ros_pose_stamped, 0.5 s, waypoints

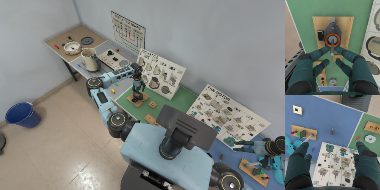R 292 -402 269, 7 6 -100, 0 100 6, 112, tips 19 -66 131, 19 66 131, -19 66 131, -19 -66 131. L 474 330 125, -6 -16 -99, 97 -26 -2, 17, tips 19 16 131, 19 -17 131, -19 -16 131, -19 16 131. Base. Camera -98 46 1020, 51 23 -83, 44 -90 2
right_pose: {position: {x: 0.2918, y: -0.4017, z: 0.2695}, orientation: {x: 0.001, y: 0.999, z: 0.029, w: 0.033}}
right_gripper: {position: 0.1117}
right_thumb: {thumb_x: 0.0186, thumb_y: -0.0659, thumb_z: 0.1311}
right_index: {index_x: 0.0186, index_y: 0.0658, index_z: 0.1312}
right_middle: {middle_x: -0.0186, middle_y: 0.0658, middle_z: 0.1312}
right_ring: {ring_x: -0.0186, ring_y: -0.0658, ring_z: 0.1312}
left_pose: {position: {x: 0.4744, y: 0.3301, z: 0.1248}, orientation: {x: 0.790, y: 0.607, z: -0.073, w: 0.045}}
left_gripper: {position: 0.0171}
left_thumb: {thumb_x: 0.0186, thumb_y: 0.0163, thumb_z: 0.1310}
left_index: {index_x: 0.0186, index_y: -0.0170, index_z: 0.1313}
left_middle: {middle_x: -0.0186, middle_y: -0.0157, middle_z: 0.1307}
left_ring: {ring_x: -0.0186, ring_y: 0.0161, ring_z: 0.1309}
base: {forward: 0.0000, left: 0.0000, turn_left: 0.000}

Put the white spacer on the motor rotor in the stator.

right_pose: {position: {x: 0.2917, y: -0.4015, z: 0.2696}, orientation: {x: 0.001, y: 0.999, z: 0.030, w: 0.033}}
right_thumb: {thumb_x: 0.0186, thumb_y: -0.0658, thumb_z: 0.1312}
right_index: {index_x: 0.0186, index_y: 0.0657, index_z: 0.1312}
right_middle: {middle_x: -0.0186, middle_y: 0.0657, middle_z: 0.1312}
right_ring: {ring_x: -0.0186, ring_y: -0.0657, ring_z: 0.1312}
left_pose: {position: {x: 0.4706, y: 0.3246, z: 0.1611}, orientation: {x: 0.790, y: 0.607, z: -0.073, w: 0.045}}
left_gripper: {position: 0.0239}
left_thumb: {thumb_x: 0.0186, thumb_y: 0.0203, thumb_z: 0.1310}
left_index: {index_x: 0.0186, index_y: -0.0199, index_z: 0.1312}
left_middle: {middle_x: -0.0186, middle_y: -0.0202, middle_z: 0.1307}
left_ring: {ring_x: -0.0186, ring_y: 0.0205, ring_z: 0.1310}
